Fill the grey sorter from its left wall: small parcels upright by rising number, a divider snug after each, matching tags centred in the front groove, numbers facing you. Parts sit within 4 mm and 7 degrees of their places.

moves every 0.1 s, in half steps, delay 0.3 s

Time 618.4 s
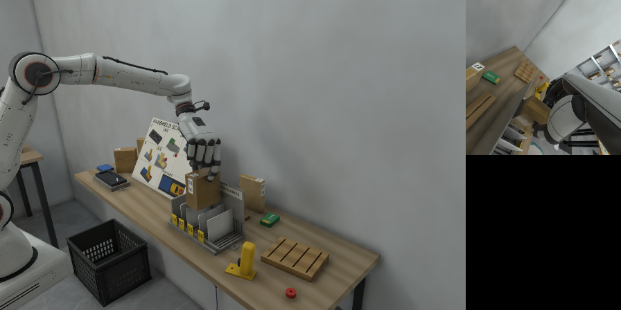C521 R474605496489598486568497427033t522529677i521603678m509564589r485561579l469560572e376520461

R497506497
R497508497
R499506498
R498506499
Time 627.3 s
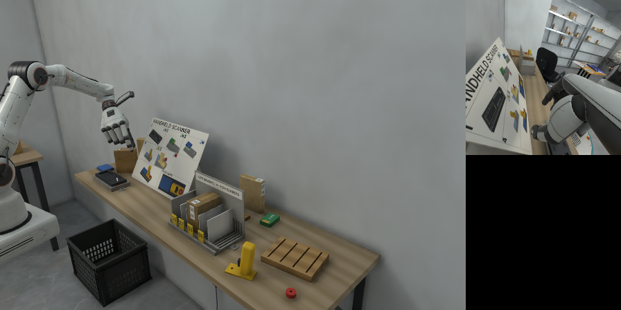C521 R381617606537593496520488403037t521526677i521607678m509561605r486557594l470555585e323531542

R444522572512514485500
R453522560512512487500
R470516544510506492500
R482510528507502496500
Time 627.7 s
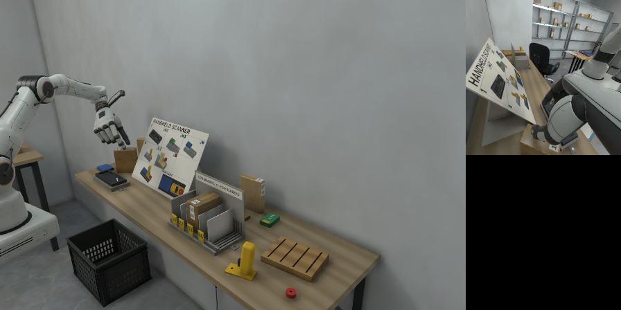C521 R368620624548588498506494400037t521526677i521607678m509561605r486557594l469555585e318545556

R495502511
hold
R501498498
hold
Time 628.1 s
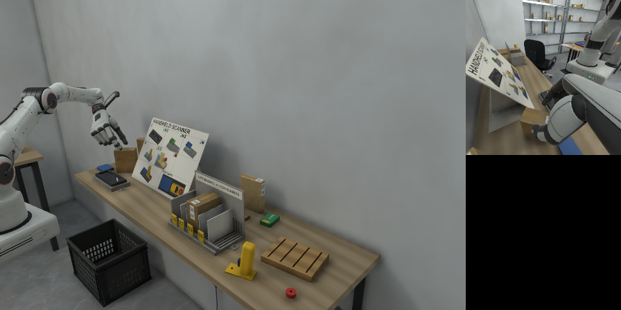C521 R361623633553585500500499400036t521526677i521606678m509561605r486557594l470555585e315557564

R501498498500500500500
hold
hold
hold
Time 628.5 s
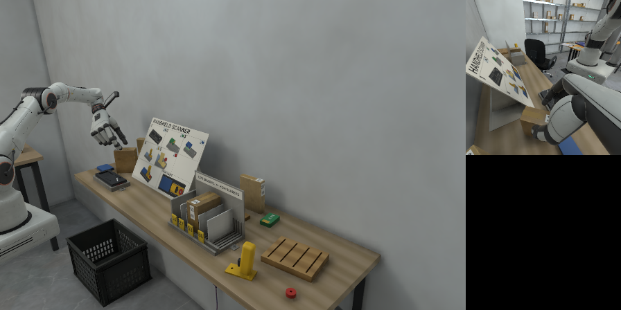C521 R361623633553585500501499400036t521526677i521606678m509561605r486557594l470555585e315557564

hold
hold
R503498495
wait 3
R505504495
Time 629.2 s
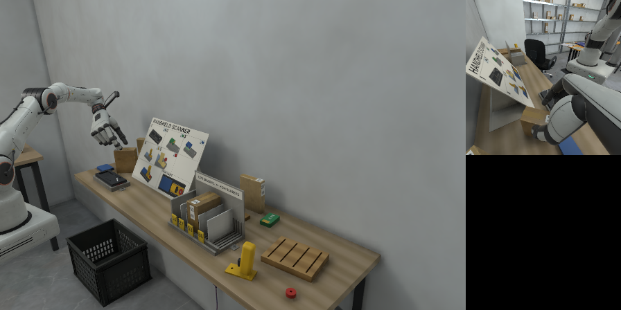C521 R362623633553585500501499400036t521526677i521606678m509561605r486557594l470555585e315557564

R510514494
R510524494
R507528496
R505526495
R501518496
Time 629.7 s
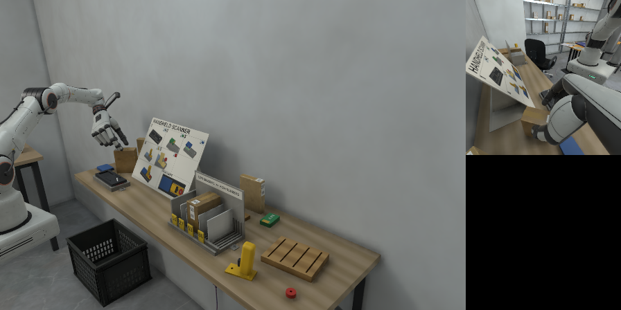C521 R363626632553585500501499400036t521526677i521606678m509561605r486557594l470555585e315557564

R501506498
R501500498
R501498496
Rt500504500i500497500
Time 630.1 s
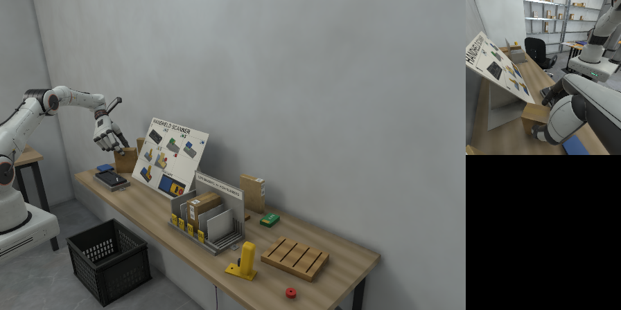C521 R363631632553585500501499400036t521526677i521606678m509561605r486557594l470555585e316558564

Rt500506500i500495500
Ri500495500
Rt500505500i500495500
Rt500500499i500495500
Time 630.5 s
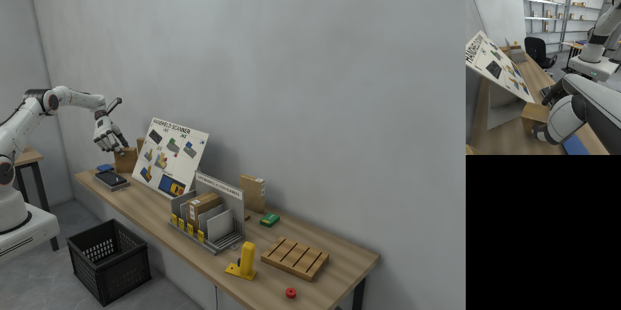C521 R364631632553585500501499400034t521528677i521605678m509561605r486557594l470555585e316558564

Rt500499500i500495500
Ri500494500
Ri500494500
Rt500504499i500496499
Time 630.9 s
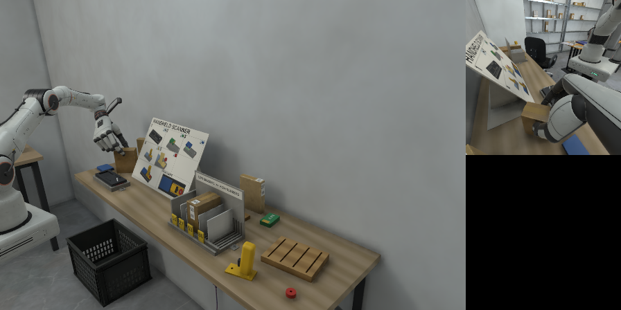C521 R364631632553585500501499400027t521532677i521599678m509561605r486557594l470555585e316558564

Rt501510498i501493498m500500497r500501497l501501497
Rt501515497i501488496m500499495r500500496l501501496
Rt501515497i502487496r500500496
Ri502486497m500500495r500500496l501501496
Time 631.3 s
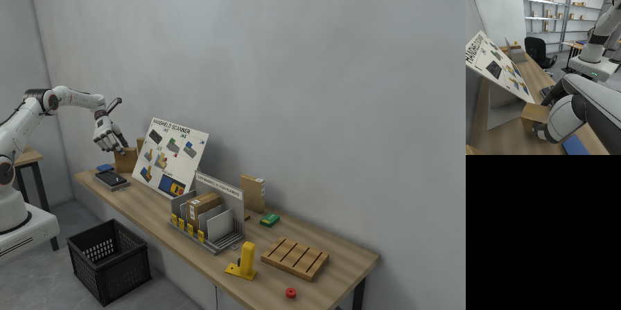C521 R363631632553585500501499400027t521531677i521596678m509561605r486557594l470555585e316558564

Rm500500495r500500496
Rr500500496l501501497
Rm500500496r500501496l500501497
Rm500500496r500501496l500500497
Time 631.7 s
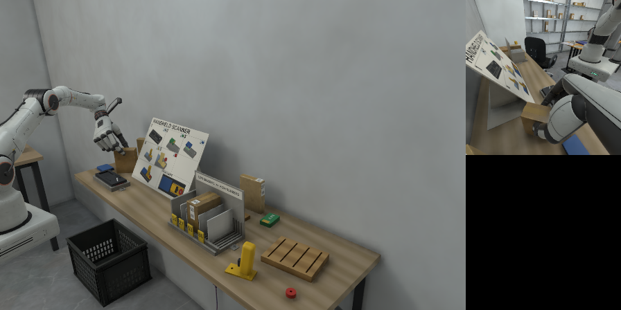C521 R364631632553585500501499400025t521532676i522595678m509561599r486557589l470557580e316558564

R501494498m500500496r499501496l500501497
R499484496m500501497r499501497l500501497
R492472490
R478456474502498501500m500502498r500502498l500501498
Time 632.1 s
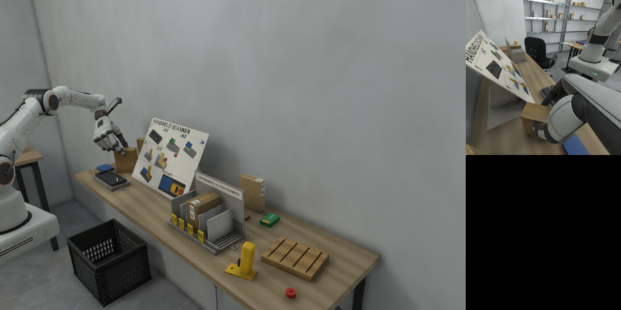C521 R364631632553585500501499400025t521532676i522595678m510561594r486558584l470558576e316558564

R466442456500496500500
R474436433500494500500
R493440417499492502500m500501499r499502499
R519450406499490502500
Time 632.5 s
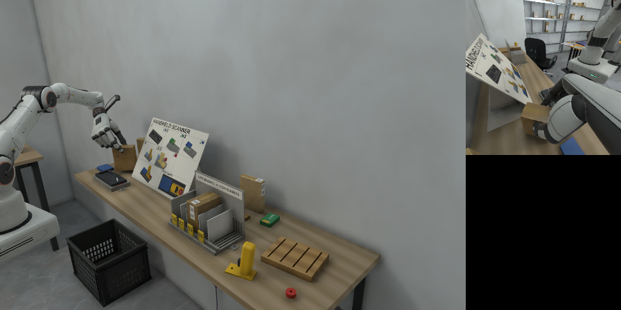C521 R361625629553585501502500400025t521532676i522595678m510563590r486559580l469559573e313548559

R538460401498486501500
R555472401498484501500
R564478405498484501500
R569480404496484501500
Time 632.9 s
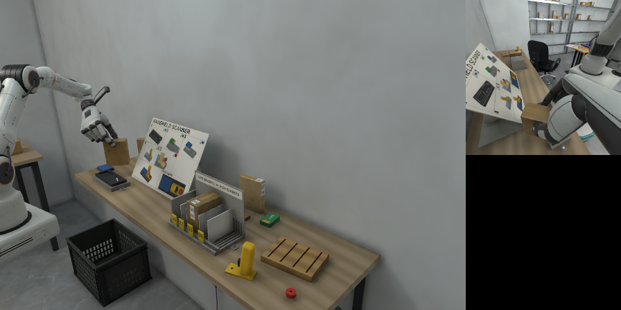C521 R361613612552585507511501401026t521532676i522595678m510564589r485561579l469560572e313527539

R570482407496484501500
R571482409498484499500
R573482410498484499500
R573482410498482499500
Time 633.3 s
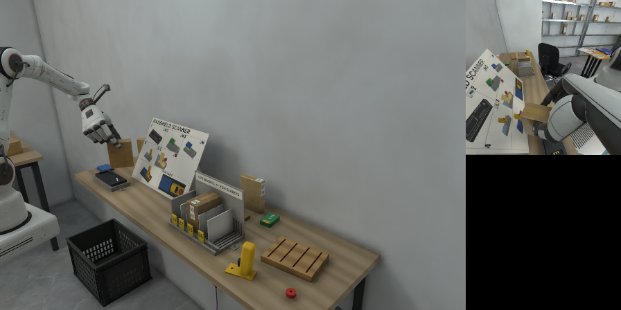C521 R373609595551585513523501403026t521532676i522595678m510564589r485561579l469560572e314517523

R572482414498482499500
R575482412498484499500
R577482413498484499500
R576484416498484499500
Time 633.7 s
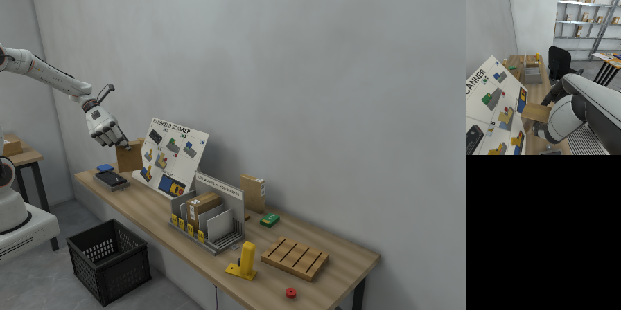C521 R388606577548586519537501407026t521532676i522595678m510564589r485561579l469560572e314510504

R578484417498484499500
R578484417497482497500
R580486417497482497500
R580488416499484498500t502515498
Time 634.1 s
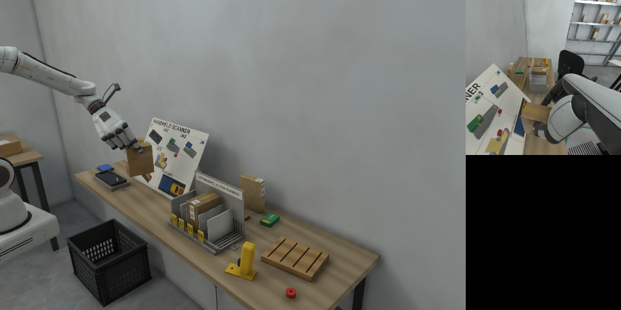C521 R407603557543586526551501414026t521532676i522595678m510564589r485561579l469560572e308508485

R581490418499484498500
R581494418499488498500
R582498422499494498500
R582502424
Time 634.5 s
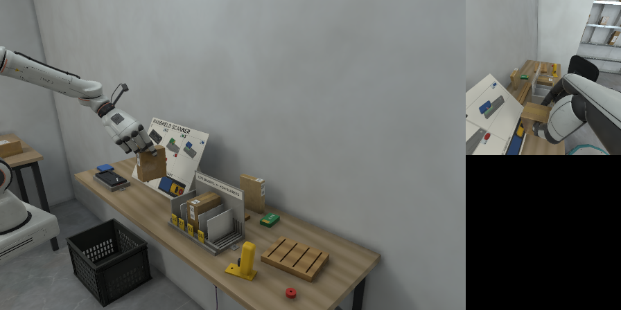C521 R424601540538587532563501422026t521533676i522595678m510564589r485561579l469560572e302509480

R581506426
R576508431497502495500
R570510440
R550508457499502498500
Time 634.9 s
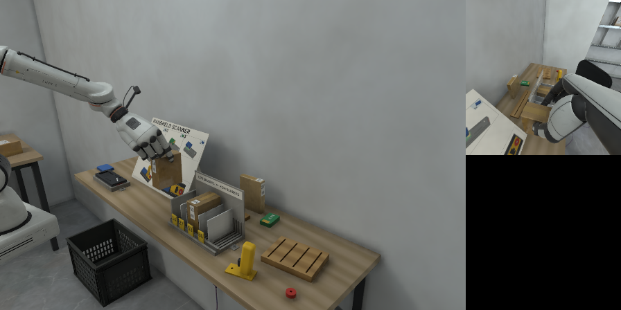C521 R440601526536587534567501426026t521533677i522596678m510564589r485561579l469560572e305508484

R532504473
R516500486
hold
hold
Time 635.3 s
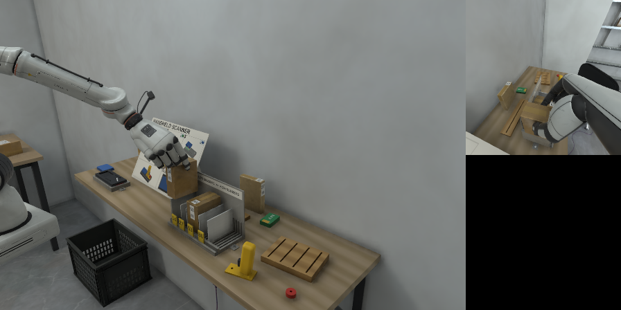C521 R454604514536587534567501426026t521533677i522596678m510564589r485561579l469560572e315509487

hold
hold
hold
hold
